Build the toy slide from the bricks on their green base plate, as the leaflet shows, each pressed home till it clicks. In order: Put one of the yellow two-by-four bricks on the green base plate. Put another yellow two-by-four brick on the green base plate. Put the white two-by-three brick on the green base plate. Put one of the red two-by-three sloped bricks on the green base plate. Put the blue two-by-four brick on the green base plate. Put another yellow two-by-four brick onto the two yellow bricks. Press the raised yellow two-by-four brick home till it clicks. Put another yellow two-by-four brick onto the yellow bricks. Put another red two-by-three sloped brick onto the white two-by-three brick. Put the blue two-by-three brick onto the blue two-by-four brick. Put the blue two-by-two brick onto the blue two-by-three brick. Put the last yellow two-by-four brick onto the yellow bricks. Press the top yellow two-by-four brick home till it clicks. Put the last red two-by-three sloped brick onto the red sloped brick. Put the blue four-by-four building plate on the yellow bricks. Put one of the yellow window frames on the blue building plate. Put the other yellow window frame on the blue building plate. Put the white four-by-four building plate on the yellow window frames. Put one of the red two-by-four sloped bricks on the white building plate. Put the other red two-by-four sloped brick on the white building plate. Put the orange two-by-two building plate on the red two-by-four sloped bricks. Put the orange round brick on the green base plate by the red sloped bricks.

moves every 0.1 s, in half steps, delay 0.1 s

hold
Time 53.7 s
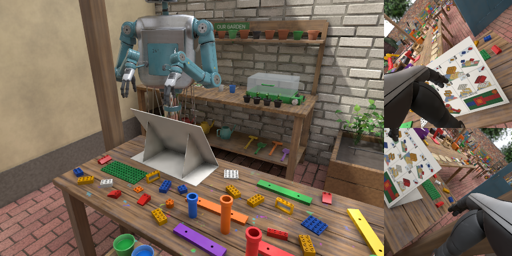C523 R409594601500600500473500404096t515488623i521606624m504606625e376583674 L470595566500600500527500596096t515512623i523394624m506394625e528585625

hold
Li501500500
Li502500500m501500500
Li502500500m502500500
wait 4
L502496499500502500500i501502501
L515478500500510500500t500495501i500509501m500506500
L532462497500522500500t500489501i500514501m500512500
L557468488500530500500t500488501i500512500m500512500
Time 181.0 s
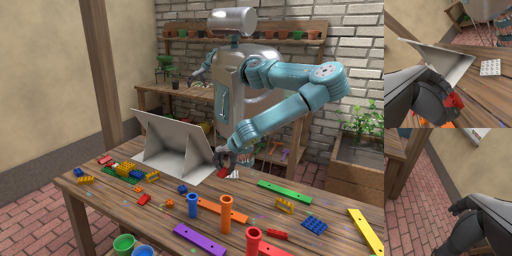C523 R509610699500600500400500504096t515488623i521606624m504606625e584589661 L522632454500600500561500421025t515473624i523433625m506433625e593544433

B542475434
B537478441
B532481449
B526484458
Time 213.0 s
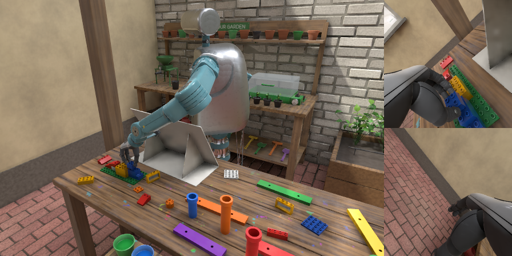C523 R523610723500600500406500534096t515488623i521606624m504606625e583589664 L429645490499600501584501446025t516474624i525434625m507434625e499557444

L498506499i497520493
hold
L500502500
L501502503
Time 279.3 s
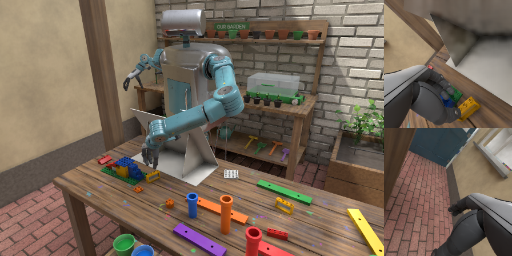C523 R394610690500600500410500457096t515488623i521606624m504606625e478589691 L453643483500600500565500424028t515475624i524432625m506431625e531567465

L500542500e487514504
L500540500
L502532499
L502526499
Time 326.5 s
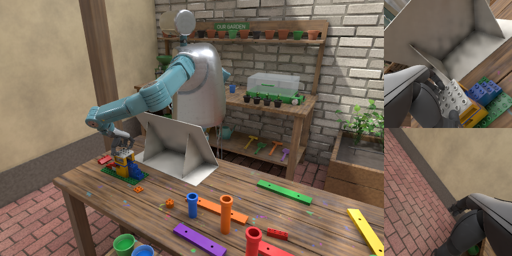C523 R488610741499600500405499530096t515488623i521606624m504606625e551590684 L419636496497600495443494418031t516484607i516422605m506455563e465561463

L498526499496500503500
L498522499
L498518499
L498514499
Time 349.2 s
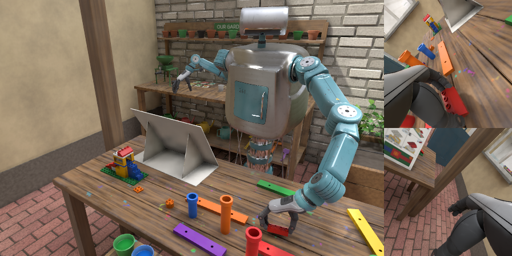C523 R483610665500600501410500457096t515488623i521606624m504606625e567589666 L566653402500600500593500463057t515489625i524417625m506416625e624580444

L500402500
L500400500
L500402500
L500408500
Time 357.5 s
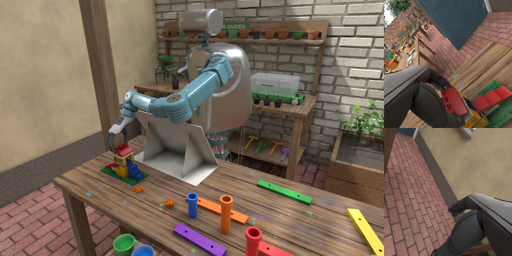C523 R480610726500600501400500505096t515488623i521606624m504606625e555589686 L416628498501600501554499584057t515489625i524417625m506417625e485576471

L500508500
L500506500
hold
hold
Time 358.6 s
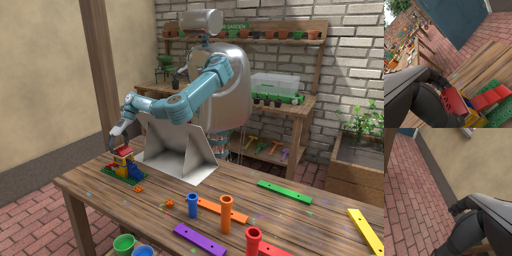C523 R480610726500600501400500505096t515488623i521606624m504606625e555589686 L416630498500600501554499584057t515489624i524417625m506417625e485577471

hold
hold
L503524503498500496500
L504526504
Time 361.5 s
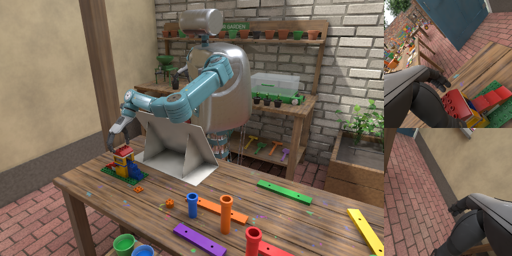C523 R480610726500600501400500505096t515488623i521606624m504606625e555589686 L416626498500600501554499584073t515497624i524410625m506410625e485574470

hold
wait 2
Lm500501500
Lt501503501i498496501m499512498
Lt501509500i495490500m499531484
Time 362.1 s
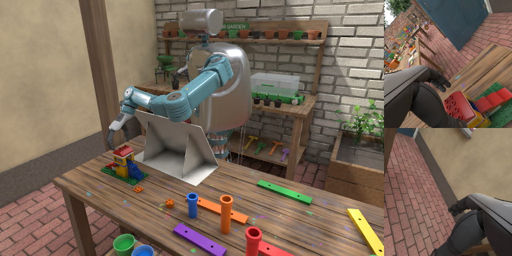C523 R480610726500600501400500505096t515488623i521606624m504606625e555589686 L416624498500600501554499584072t515497624i524410625m506410625e484573470

Lt500513499i493488499m500543461
Lt500511498i494490498m501531456
Lm501514469
Li498498499
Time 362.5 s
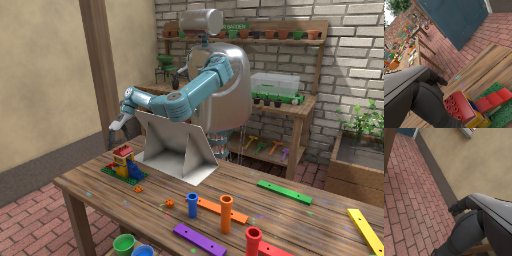C523 R480610726500600501400500505096t515488623i521606624m504606625e555589686 L416624498500600501554499584070t515509624i517396624m505454589e484573470

Lm500501495
Lt500501500
hold
hold
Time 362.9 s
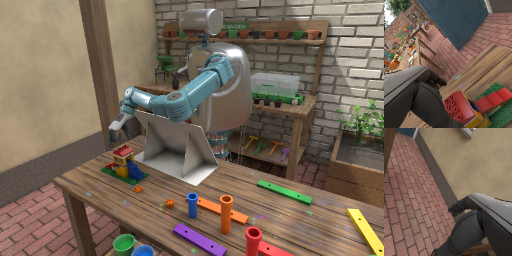C523 R480610726500600501400500505096t515488623i521606624m504606625e555589686 L416624498501600501554499584071t515512623i515397625m506457575e484573470

hold
R500502500 L504480496500516500500t500497501i500504501
R501502501 L508464489500532500500t500491502i500510501
R503502500 L516466477500540500500t500489501i500511500
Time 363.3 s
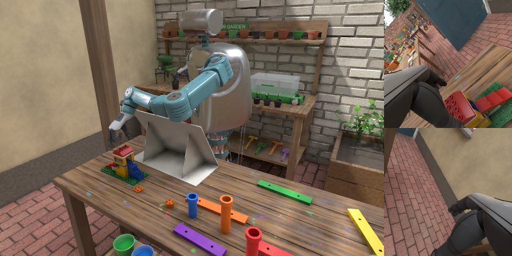C523 R480610726500600501400500505096t515488623i521606624m504606625e555589686 L417623498501600501558499582069t515512623i515399625m506457574e485573469

R503502500499500499500 L523482467500540500500t500489500i500508498
L526492461500540500500t500491498i500508490
R500500500 L527500460501540499500t500491493i500511483
L527504460501538499500t501488485i501510484
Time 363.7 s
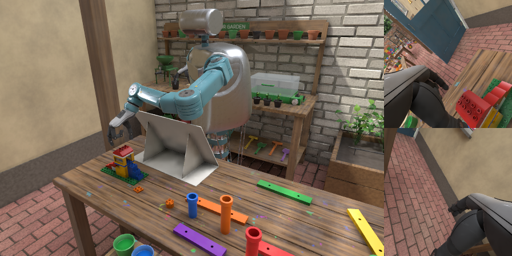C523 R481610726500600500400500505096t515488623i521606624m504606625e555589686 L421618492501600500578499562049t515498624i515413623m506457574e497568460

L527506460501538501500t500489484i501510491
L526508461501540501500t501490489i502510498
L527512460500540500500t501488495i501505500
L525516460500538500500i500505500
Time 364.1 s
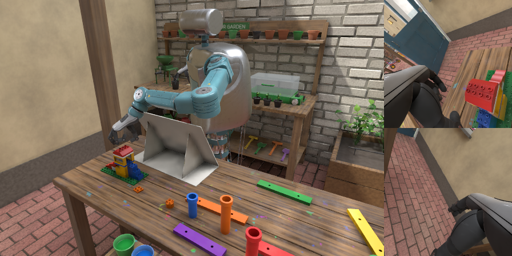C523 R481610726501600500400501505096t515488623i521606624m504606625e555589686 L427619484501600501593499537027t516484608i517427608m506457574e512564454

L523518461500538500500t500497499i501506498m500500499
L523522464500538500500t499504500i500502500m500499500
L525526466500540500500t500501500m500499500
L522530468500540500500t500499500i500501500m500500501
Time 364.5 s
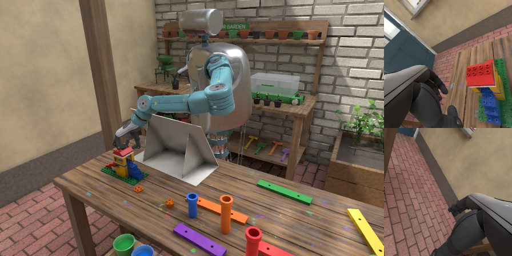C523 R481610726501600500400501505096t515488623i521606624m504606625e555589686 L432623476501600500599499510017t516477606i518433607m506457574e522561452

L519534471500540500500t501490497i501509496m500500498
L516538474500540500500t501498500i500499500m500501500
L515540476500540500500t500499500
L512544481500538500500t500502501i499495502m500500501
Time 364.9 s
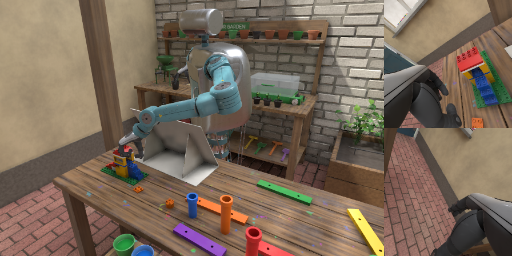C523 R481610726501600500400501505096t515488623i521606624m504606625e555589686 L436629469501600500598499481011t517472605i518437606m506456573e527560451

L511546486499540501500
L508546489499540501500
L505546491500540500500
L506548494500540500500e468524508
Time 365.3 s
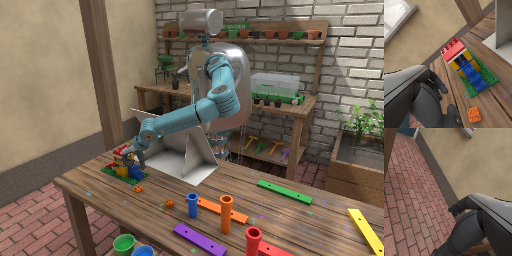C523 R481610726501600500400501505096t515488623i521606624m504606625e555589686 L438639466500600500589500455015t517474606i517432608m506457574e524564452

L503548497500538500500
L500544497500530500500
L501540499500520500500
L501526499500512500500
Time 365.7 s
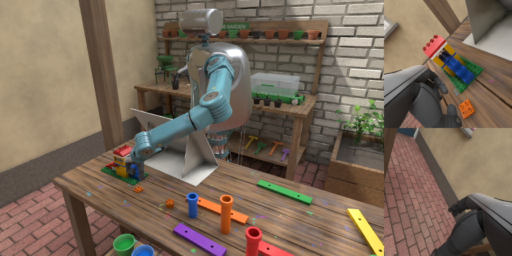C523 R481610726501600500400501505096t515488623i521606624m504606625e555589686 L439649465500600500575500433015t517474606i517432608m506457574e518570454

L500512500
hold
hold
hold
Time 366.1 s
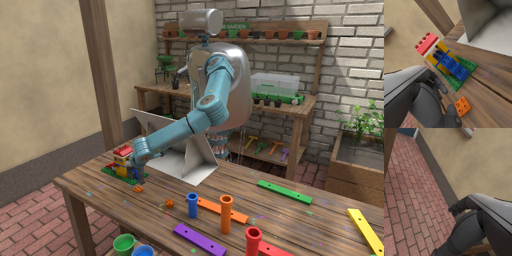C523 R481610726501600500400501505096t515488623i521606624m504606625e555589686 L439652465500600500571500429015t517474606i517432608m506457574e516572455

L500518500499500501500
L500536500
L501542501
L500536500
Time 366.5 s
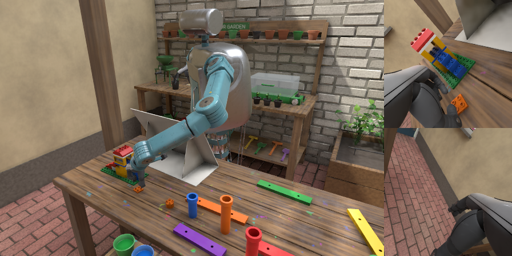C523 R481610726501600500400501505096t515488623i521606624m504606625e555589686 L439657465500600500571500429015t517474606i517432608m506457574e515574456

L500528500
L500522500
L500516500
L500512500t500498500i500503500
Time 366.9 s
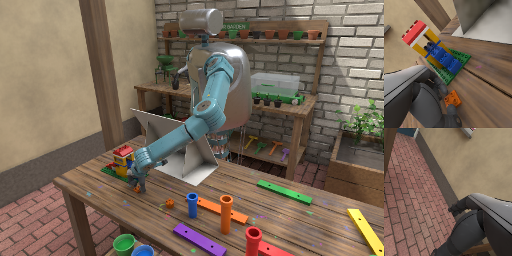C523 R481610726501600500400501505096t515488623i521606624m504606625e555589686 L439663465500600500571500430015t517474606i517432608m506457574e513578457

Lt501495500i501505500
L500502500i500502500
Li500499500
Lt500500499i500502499
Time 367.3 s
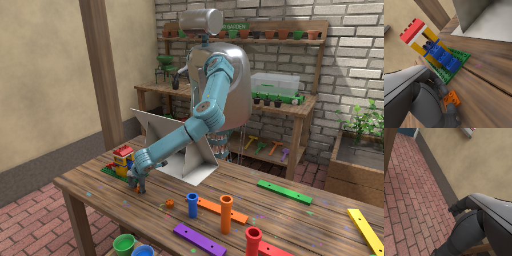C523 R481610726501600500400501505096t515488623i521606624m504606625e555589686 L439663465500600500571500429012t517472606i517434608m506457574e513578458

L500504500t500499499i501505498m500500498
Lm500500497
Lm500500497
Lt500498499m500500497
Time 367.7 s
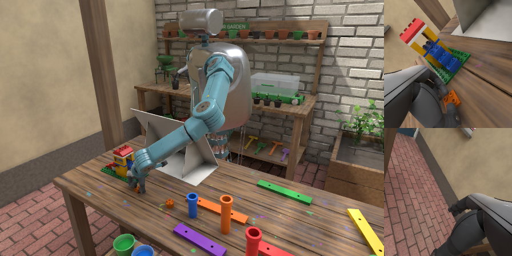C523 R481610726501600500400501505096t515488623i521606624m504606625e555589686 L439663465500600500571500430011t518472606i518435607m506456572e513579458

L501500499m500500497
L501492499
L500470503t500497499i500503499
L496446507500496500500t500497500i500503500m500500499
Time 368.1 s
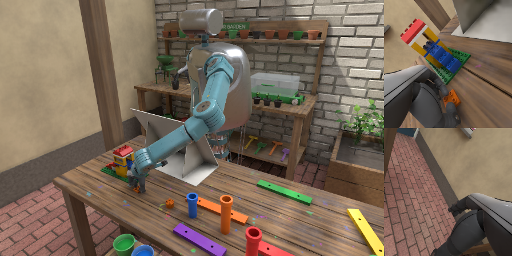C523 R481610726501600500400501505096t515488623i521606624m504606625e555589686 L439662465500600500571500430009t518470605i518438606m506456569e513578458

L488426521500492500500t500496500i500504500m500499498e515454481
L481412534500490500500t500498500i500503500m500500497e514448483
L481402540500490500500t500498499m500499498
L485400541500490500500t501497498i501504498m500499498
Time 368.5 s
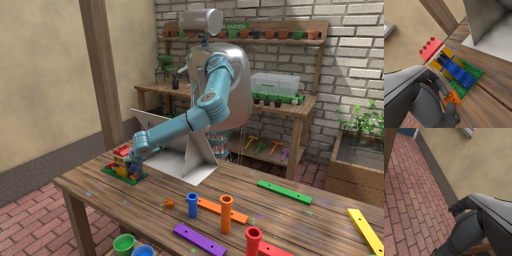C523 R481610726501600500400501505096t515488623i521606624m504606625e555589686 L436646470500600499575500434008t517470607i518438608m506456566e516570454

L484402546500488500500t501496498m500499498
L474410553500488500500i501505497m500500498
L456434563501490499500t500495498i501506497
L442458572503490500500t500494497i501507497m500500499
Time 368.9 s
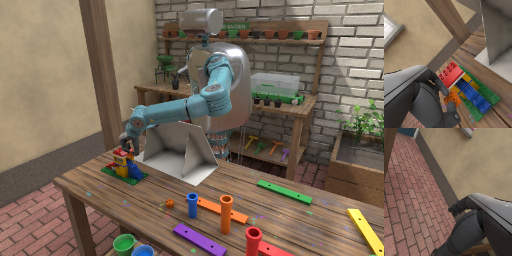C523 R481610726501600500400501505096t515488623i521606624m504606625e555589686 L432627480500600499580499440008t518469606i518438608m506455564e518562452

L441480571503492500500
L449496562500492500500t500493497i502508497
L466510542e459504514
L483520520
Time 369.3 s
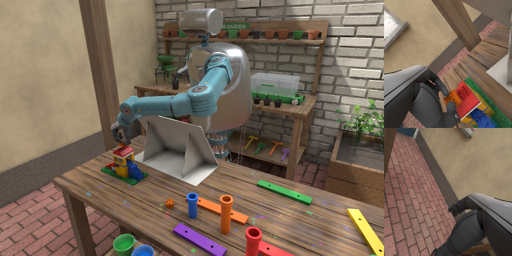C523 R481610726501600500400501505096t515488623i521606624m504606625e555589686 L420623494500600499583499445008t518469607i518438608m506455563e507564455

L494518506
L499512504
hold
hold
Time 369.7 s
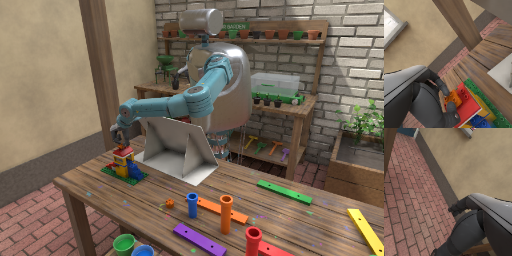C523 R481610726501600500400501505096t515488623i521606624m504606625e555589686 L419626495500600499583500445008t518469607i519438608m506455563e504565457

hold
L500502500500500506500
L499504501499502510500
L501504501497502509500
L500506500
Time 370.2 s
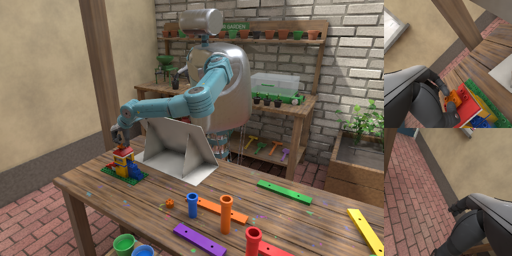C523 R481610726501600500400501505096t515488623i521606624m504606625e555589686 L418627496496600499583502444008t518469607i519438608m506455563e505565456

L500508500
L500508500
L499506499
hold
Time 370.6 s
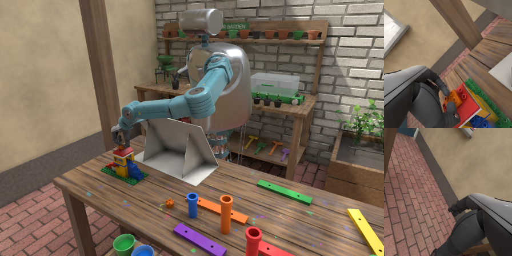C523 R481610726501600500400501505096t515488623i521606624m504606625e555589686 L418628496495600498583503444008t518469607i519438608m506455563e505566456

L500502500
L501502501
hold
L503504500
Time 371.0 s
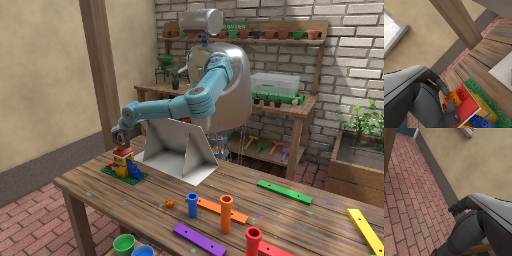C523 R481610726501600500400501505096t515488623i521606624m504606625e555589686 L418628496495600498583503444008t518469607i519438608m506455563e505566456

L501508499498500496500
L501514499497500494500
L501520499496500493500
L503524500496500493500
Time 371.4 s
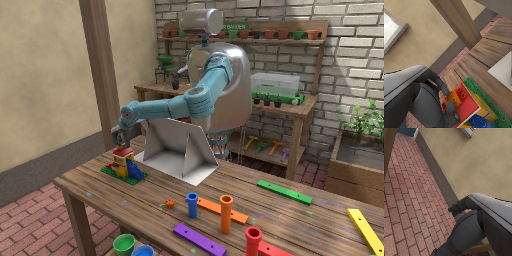C523 R481610726500600500400500505096t515488623i521606624m504606625e555589686 L418629496497600497583501444008t518469606i519438608m506455563e504566457

L503522500
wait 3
L503520500
L503522500
hold
hold
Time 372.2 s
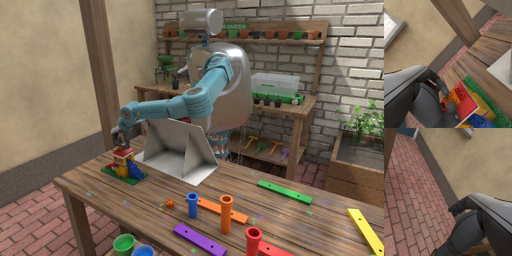C523 R481610726500600500400500505096t515488623i521606624m504606625e555589686 L418630496498600496583499444008t518470606i519438607m506455563e503566457

L504516498
L504512498
L503506500
L503502500t500494497i500506498
L503502500t500498499i500502499
Lt500501500i500499500
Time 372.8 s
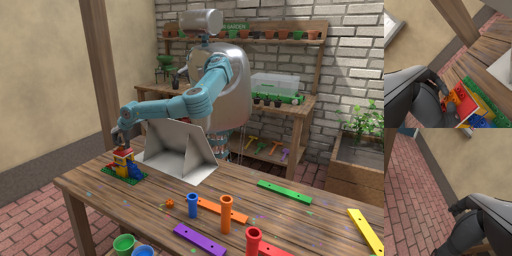C523 R481610726501600500400501505096t515488623i521606624m504606625e555589686 L419630496499600495583498444008t518470607i518438607m506455563e503566457

Lt500502500
Lt500503500i500498500
Lt500503500i500497500
Lt500503500i500496500
L500500500t500503500i500496501
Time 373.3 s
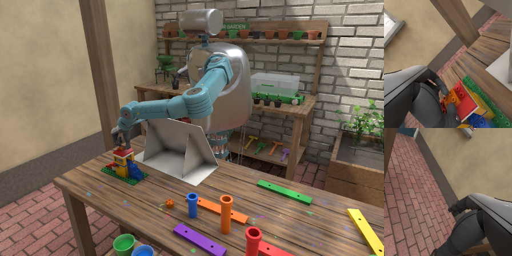C523 R481610726501600500400501505096t515488623i521606624m504606625e555589686 L419630496499600495583498444012t518472607i519436607m506455563e503566457

Li500496501
hold
L500498500
L500486500t500499500
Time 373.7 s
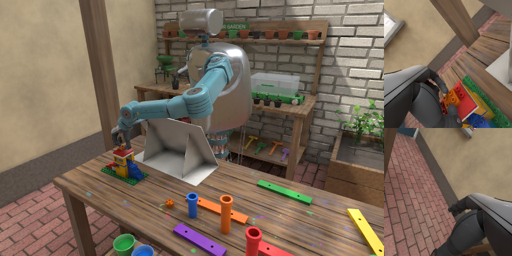C523 R481610726501600500400501505096t515488623i521606624m504606625e555589686 L419630496499600495583498444017t518475607i519432607m506455563e503566457

L500472500m500500501
L500464500i499501500m500501505
L500466500m500500506
L499478501m500500506
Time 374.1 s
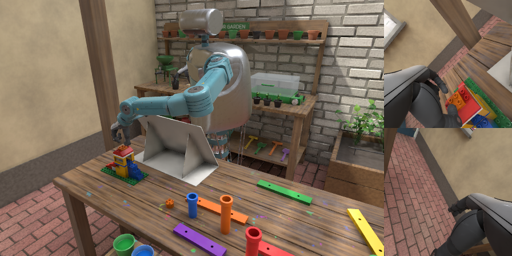C523 R481610726501600500400501505096t515488623i521606624m504606625e555589686 L419624496499600495583498444016t518474607i518432607m506456566e504564456

Lm500500506
Lm500501505
hold
hold
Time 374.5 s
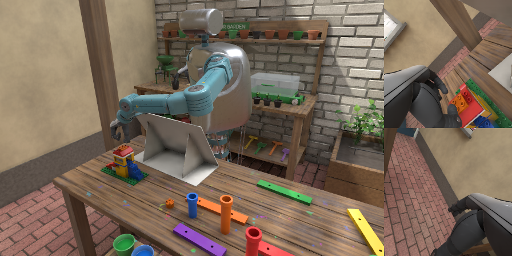C523 R481610726501600500400501505096t515488623i521606624m504606625e555589686 L419622496499600495583498444015t518474607i518432607m506456574e504563456

Lt500501501i499498502m500500501
Lt500506508i499491511m499499512
Lt500519516i501477517m498486534
Lt500530515i503469513m499456547
Lt498529508i505476506m501443537
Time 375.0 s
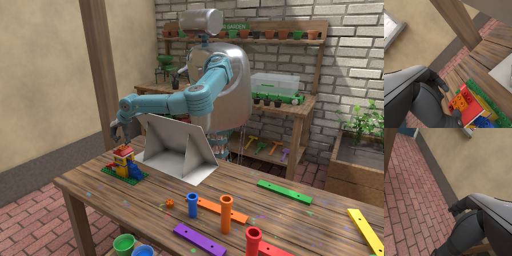C523 R481610726501600500400501505096t515488623i521606624m504606625e555589686 L419622496499600495583498444039t518486619i517415623m505451599e504563456

Lt499520501i506489501m502454516
Lt498509499i504495499m502475502
hold
Li501498499
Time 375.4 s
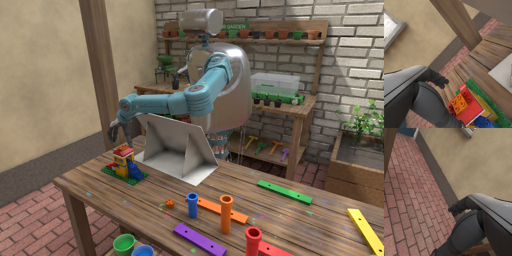C523 R481610726501600500400501505096t515488623i521606624m504606625e555589686 L419622496499600495583498444096t516512623i523397625m506396626e504563456

L504490493t499495501i501504500m500506499
R499498499500500503500 L515470481500502500500t500489502i501508500m500511500
L535462464500504500500t500488501i500508499m500511500
L555474445t500488500m500512500
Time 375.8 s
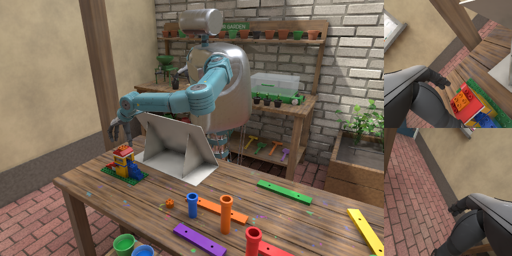C523 R480610726500600500400500505096t515488623i521606624m504606625e555589686 L421618493499600495582498443085t515504625i524406627m506403625e506562455

L571490429501502499500t500491500i500506499m500512500
L576498423501502499500t500490500i500511500m500512500
L576500423503504500500t500489500i500512500m500512500
L576500423t500490500i500510500m500505500
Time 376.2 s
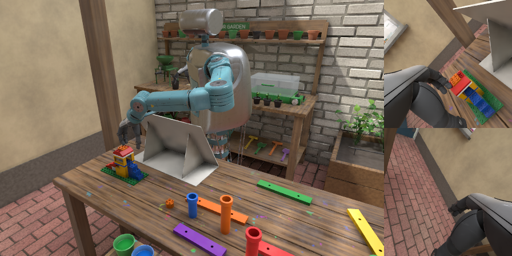C523 R480610725499600500400499505096t515488623i521606624m504606625e555589686 L436616479499600496581498442060t516491625i524416626m506417625e521558451

L576502421501502499500t500498500i500505500m500505500
L578506422501502499500t500498500i500503500m500502500
L576514423501502499500t500501500i500501500m500501500
L575522425501502499500t500495499i500503499m500502499
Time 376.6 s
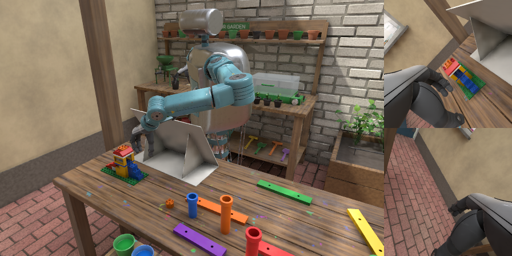C523 R480610725499600500400499505096t515488623i521606624m504606625e555589686 L452617463499600498580499440047t516486625i524423626m506423625e538553451

L572530428501504499500t500500499i500501500m500501500
L569542428501504499500t500495500i500502500m500503500
L562558435t499500500i500499500m500499500
L554572447501502499500m500499500
